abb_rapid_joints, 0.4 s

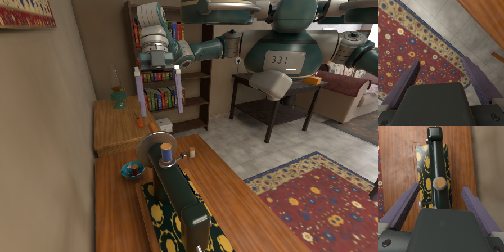R joints 75 43 -35 65 69 -99 -23, 484 -289 393, 37 26 -89, 57 -82 0, 80. L joints 58 46 -55 75 66 -94 22, 397 295 207, 0 0 -100, 0 -100 0, 80. Torso joints 643. Camera 849 -85 577, -82 -30 -48, -34 94 0
T_ROB_R: MoveAbsJ [75.4,42.5,-35.3,65.4,68.9,-99.1,-23.3], vmax, fine, tool0;
T_ROB_R: g_MoveTo 80.0;
T_ROB_L: MoveAbsJ [58.2,45.7,-55.4,75.1,66.4,-94.1,21.8], vmax, fine, tool0;
T_ROB_L: g_MoveTo 80.0;
Set_torso [643.3];

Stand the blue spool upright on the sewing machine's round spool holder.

Stop;
